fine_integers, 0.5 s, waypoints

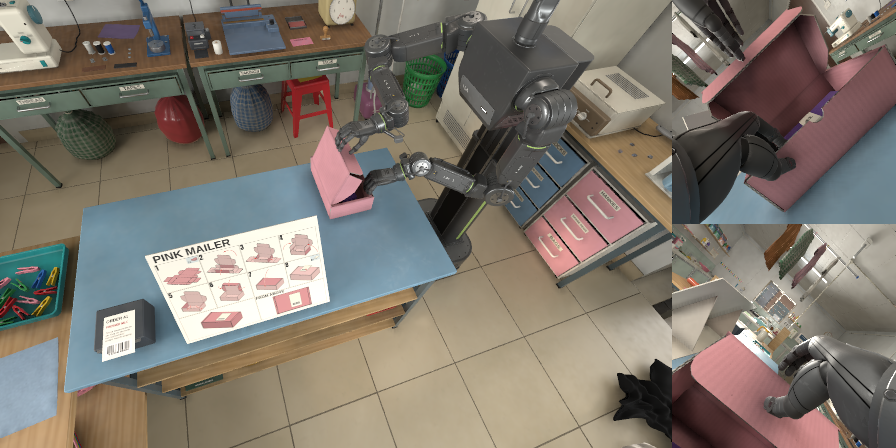R 570 14 1042, 58 6 -81, 81 8 58, 39, tips 13 14 104, 18 65 105, 4 65 105, -11 65 102, -23 66 92. L 487 61 879, 42 -6 -90, -89 12 -43, 0, tips 12 -34 104, 18 -45 105, 3 -43 105, -11 -42 102, -24 -44 92. Base. Camera 870 713 1777, -21 -50 -84, -95 30 6
56970,1369,104215,17792,19667,6338,3851,1331,1363,10430,1764,6458,10545,377,6491,10534,-1060,6496,10206,-2341,6630,9159,48723,6135,87887,-18465,21250,-4833,0,1238,-3384,10386,1779,-4534,10480,270,-4303,10517,-1134,-4158,10191,-2385,-4398,9208,0,0,0

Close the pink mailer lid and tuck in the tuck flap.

55895,1290,100615,19696,21334,3382,4114,1184,1261,10428,1765,6311,10496,380,6490,10537,-1074,6568,10196,-2302,6672,9119,48706,6142,87316,-18492,21176,-4902,0,1152,-5083,9687,1687,-3443,9994,407,-3670,10220,-934,-3359,9791,-2285,-4099,9108,-20,-38,-1
